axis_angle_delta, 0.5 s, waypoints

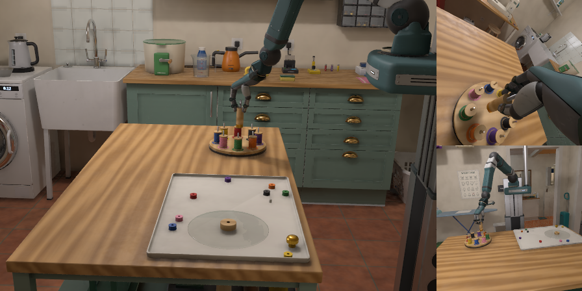R 547 -310 1030, 0 0 -100, 83 -56 0, 19, tips 15 29 124, 25 62 125, 6 63 125. Base. Camera 399 1516 1469, 12 -94 -31, -99 -13 2

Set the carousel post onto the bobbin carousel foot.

position: 0.8 -3.4 -5.3; rotation: -0.19 -0.06 -0.98 2.3; gripper: 0.4; thumb: 0.3 1.8 -0.6; index: -0.2 -1.0 -0.3; middle: -0.1 -0.8 -0.3
base: 0.0 0.0 0.0
